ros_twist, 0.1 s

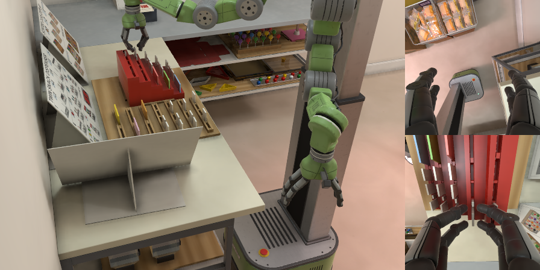R 540 -455 1028, 0 0 -100, 100 1 0, 16, tips 18 -16 147, 18 16 146, -18 16 147, -18 -16 147. L 244 506 971, 0 0 -100, 95 -32 0, 126, tips 18 74 147, 18 -74 147, -18 -74 147, -18 74 147. Base. Camera 840 1282 1872, -26 -76 -60, -95 32 2

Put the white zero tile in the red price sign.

right_twist: {linear: {x: -0.005, y: 0.198, z: 0.015}, angular: {x: 0.00, y: 0.00, z: 0.00}}
right_gripper: {position: 0.016}
right_thumb: {thumb_x: 0.000, thumb_y: 0.000, thumb_z: 0.000}
right_index: {index_x: 0.000, index_y: 0.000, index_z: 0.000}
right_middle: {middle_x: 0.000, middle_y: 0.000, middle_z: 0.000}
right_ring: {ring_x: 0.000, ring_y: 0.000, ring_z: 0.000}
left_twist: {linear: {x: 0.000, y: 0.000, z: 0.000}, angular: {x: 0.00, y: 0.00, z: 0.00}}
left_gripper: {position: 0.126}
left_thumb: {thumb_x: 0.000, thumb_y: 0.000, thumb_z: 0.000}
left_index: {index_x: 0.000, index_y: 0.000, index_z: 0.000}
left_middle: {middle_x: 0.000, middle_y: 0.000, middle_z: 0.000}
left_ring: {ring_x: 0.000, ring_y: 0.000, ring_z: 0.000}
cmd_vel: {linear: {x: 0.000, y: 0.000}, angular: {z: 0.00}}
